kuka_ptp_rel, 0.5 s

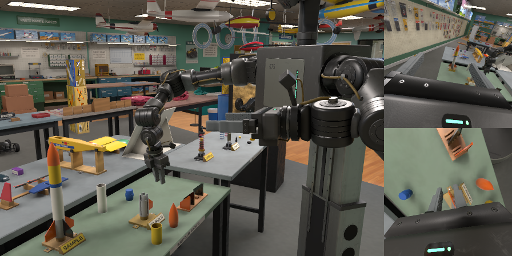R joints 80 40 -114 90 -70 -3 112, 467 -363 152, -16 -8 -98, -47 88 0, 26. L joints 4 52 26 135 -51 1 -101, 482 313 538, 74 -67 -7, -67 -74 -4, 110. Torso joints 870. Base. Camera 747 910 668, -31 -93 -22, -95 32 0

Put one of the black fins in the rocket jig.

R: PTP_REL {A1 -3.78, A2 10.36, A3 3.13, A4 9.54, A5 0.94, A6 -2.98, A7 18.11}
L: PTP_REL {A1 0.04, A2 0.01, A3 -0.04, A4 0.09, A5 0.00, A6 -0.08, A7 0.07}
